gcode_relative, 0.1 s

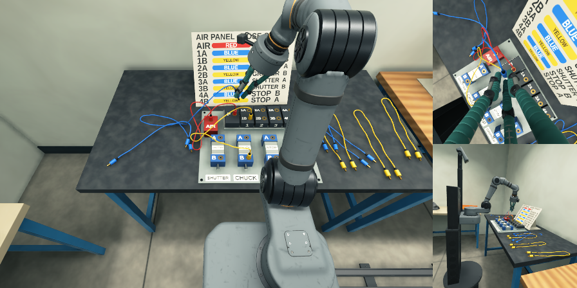R 575 84 194, 12 37 -92, 97 15 19, 16. Base. Head 0 55. Camera 12 168 689, 57 0 -82, 0 -100 0

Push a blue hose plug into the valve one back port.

G91 G1 X15.1 Y-17.7 Z-8.8 A4.0 B-0.8 C2.4 S0.0
